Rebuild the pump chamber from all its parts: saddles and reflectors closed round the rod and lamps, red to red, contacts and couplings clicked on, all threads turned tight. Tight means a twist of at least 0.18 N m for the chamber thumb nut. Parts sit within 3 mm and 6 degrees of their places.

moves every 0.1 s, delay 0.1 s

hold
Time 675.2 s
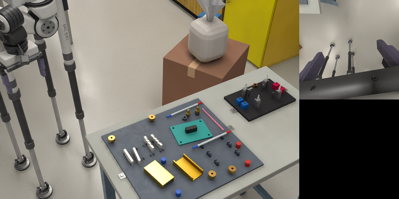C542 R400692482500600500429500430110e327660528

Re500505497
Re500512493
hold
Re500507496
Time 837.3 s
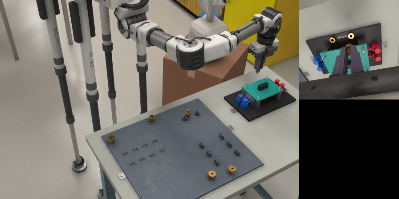C542 R611737558499600500587501550008e535685510

R500533500
R499528499
R500516500
R499506500
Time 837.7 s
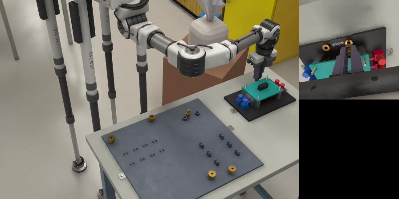C542 R611748558499600501587500550008e535691509

hold
hold
hold
R500502500
R500504500
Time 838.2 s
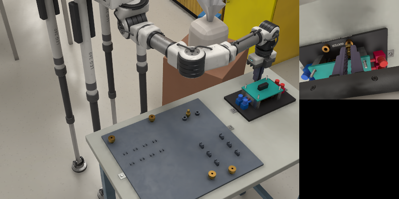C542 R610748558499600501587500550008e535691509

R500506500
R500506500
R500506500
R500507500
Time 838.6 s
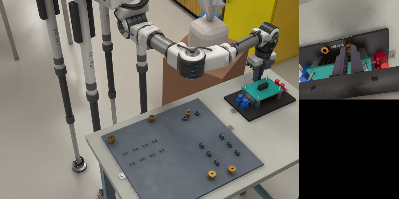C542 R610750558500600500587500550008e535692509

R500509500
R500510500
R500512500
R500514500e500504500
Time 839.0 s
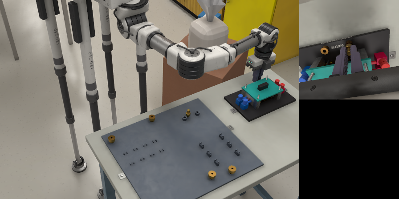C542 R610750558500600500587500550008e535693509

R500515500e500504500
R500517500e500505500
R500520500
R500520500
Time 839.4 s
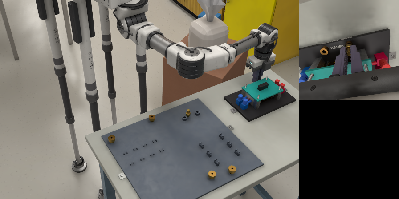C542 R610752558500600500587500550009e535693509

R500518500
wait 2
R500512500
R500507500
R500503500
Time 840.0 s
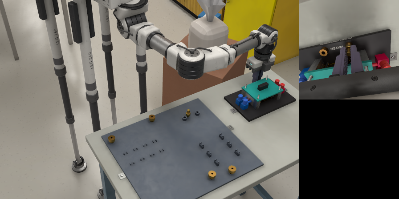C542 R610752558500600500587500550008e535693509

R500499500
R500498500
hold
hold
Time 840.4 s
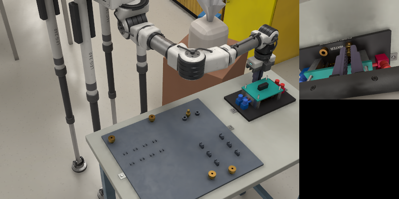C542 R610752558499600501587500550008e535693509

R500500500
hold
hold
hold
R500500500500500500510
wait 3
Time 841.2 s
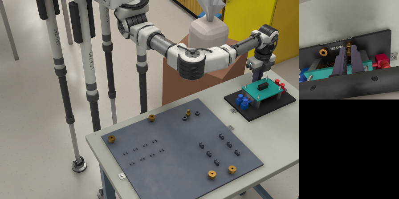C542 R610752558499600501587500550018e535693509

R500495500
R500482500
R497468499
R491459495e492479496
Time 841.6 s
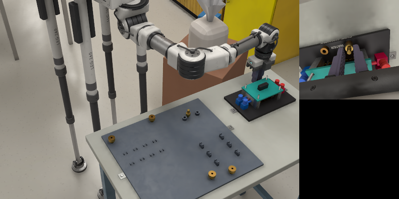C542 R610747558499600501587500550018e535690509

R481463488500500500506e481480489
R467480479e468489481
R457496473e455500474
R452504470e449503474
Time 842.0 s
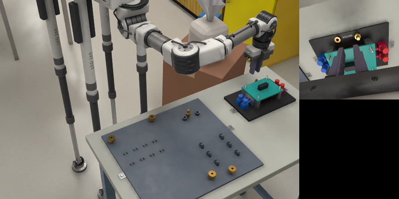C542 R601736552500600500587500550018e523685502

R452505471e448506477
R452505471e447505481
R452505471e445506484
R452505471e442506487
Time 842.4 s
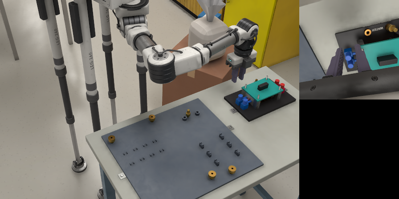C542 R581738540500600500587500550024e501687494

R452505471e441505491
R452505471
R452505471
R452505471
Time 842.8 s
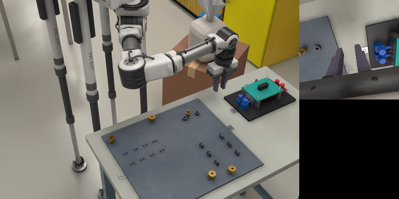C542 R561740528500600500587500550024e476690492

R452505470e439505508
R453505471
R458507474
R471513482
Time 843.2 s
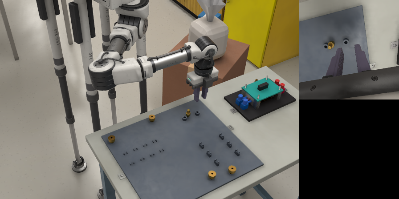C542 R542742516500600501587500550024e453694496

R484516490
R494510496
R498503499
hold
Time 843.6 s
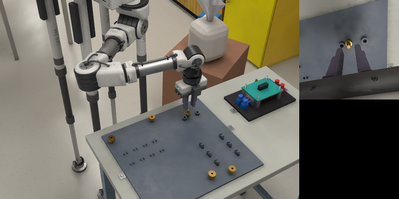C542 R536746513500600501587500550024e448697498

hold
R500507500
R500514500
R500518500
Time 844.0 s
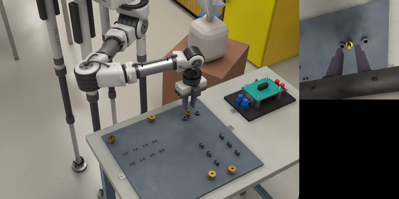C542 R536749513500600500587500550024e447698498

R500516500e499506501
R500509500e499502500
R500503500e499499500
hold
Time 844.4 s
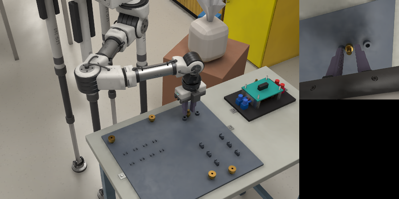C542 R536753513500600501587500550024e447700498

R500498499500500500476
R500501500
hold
hold
hold
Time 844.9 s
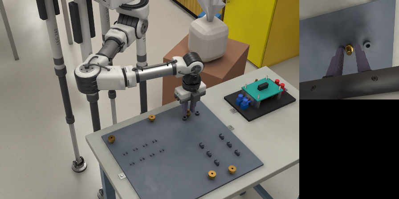C542 R536753513500600501587500550021e447700498

hold
hold
hold
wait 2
R501487501
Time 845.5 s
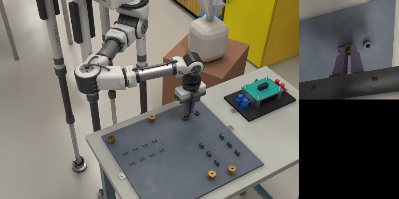C542 R536753513500600501587500550008e447700498

R505474503
R518470511
R532475520e539483487
R543481526e553483486
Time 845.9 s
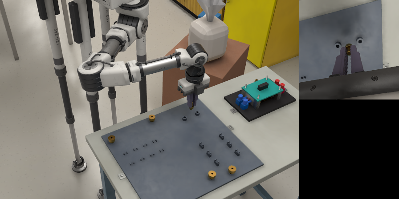C542 R542743517499600500587500550008e456694495

R546486528e558485489
R547489529e558491492
R547489529e557490496
R547490529e559490501
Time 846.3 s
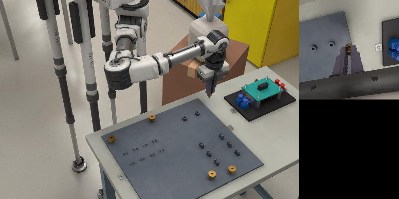C542 R561738528499600501587501550008e480689492

R547489529e558490505
R547488529e557489509
R547489529e555492512
R547489529e553493515
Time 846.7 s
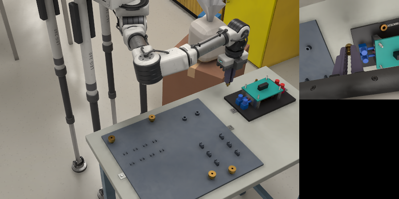C542 R580733540499600501587501550008e504685495

R546491528e550493518
R538502523500500499500e539497516
R527515517
R514527508
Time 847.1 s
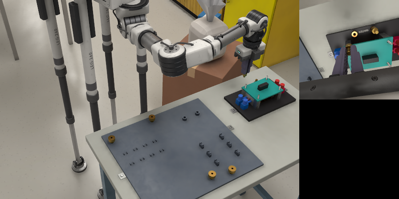C542 R596734550499600501587500550008e521684501

R505533503
R501533500
R499528500e500513499
R499516500e499506499
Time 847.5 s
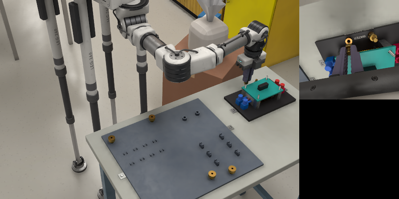C542 R598746551500600501587500550008e522691501

Re500501500
hold
hold
R500500499
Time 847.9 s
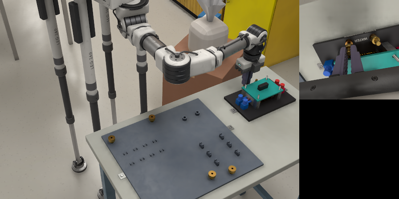C542 R597748551500600501587500550008e522691501

R500502499
R500505500
R500506500
R500506500
R500506500
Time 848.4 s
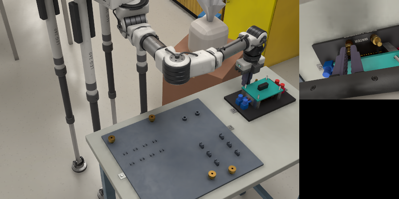C542 R597749550500600501587500550008e522692501

R500507500
R500508500
R500510500
R500511500
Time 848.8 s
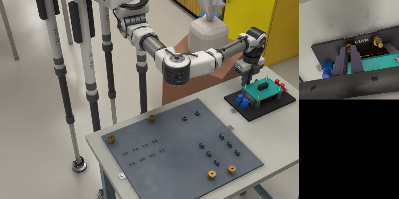C542 R597750551500600501587500550008e522693501

R500513500
R500515500
R500517500
R500519500
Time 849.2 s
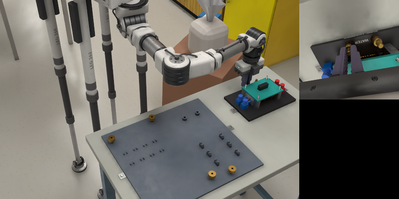C542 R597751551501600501587499550008e522694501

R500518500
R500516500
hold
hold
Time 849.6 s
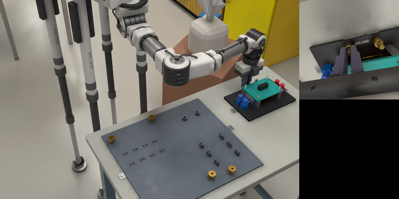C542 R597752551500600500587500550008e522694501

R500512500
R500507500
R500503500
R500499500
R500498500e501494501
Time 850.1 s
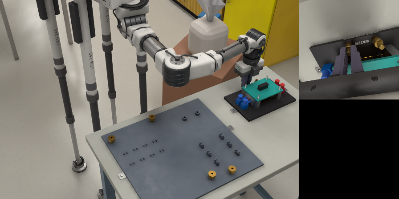C542 R597752551500600500587500550008e522694501

hold
hold
hold
R500500500
hold
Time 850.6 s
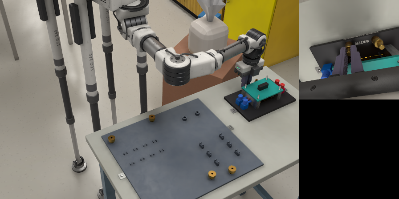C542 R597752551500600501587500550008e522693501

hold
hold
R500500500500500500510
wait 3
R500499500
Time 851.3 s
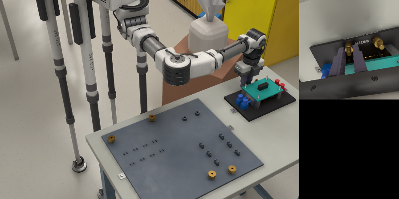C542 R597752551500600501587500550018e522693501

R500488500
R499473500
R491463495
R479463488500499500520e478480492
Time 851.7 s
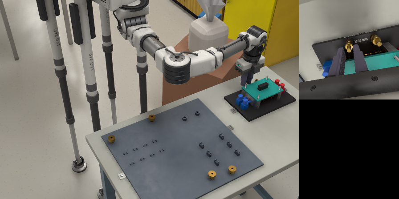C542 R597745550500600501587500550018e521689501

R465477480500498500500e463487486
R454493474500497501500e450497482
R448504471e442505482
R447506471501498500500e439507486
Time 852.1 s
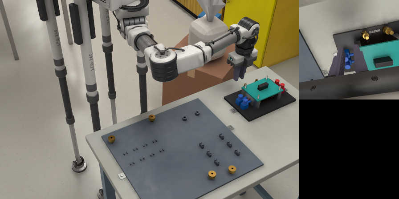C542 R582737542500600500585500552031e502686494

R448506471500497500500
R448506471500497500500
R448506471500497501500e436509499
R447506471500497501500e434509504
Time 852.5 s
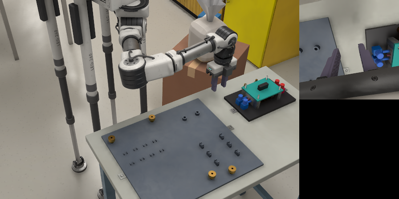C542 R561740530501600501583499555038e476691492

R447506471e434509509
R448506471500498501500e435508514
R448506472500497501500e437509519
R447506473500497501500e438510524
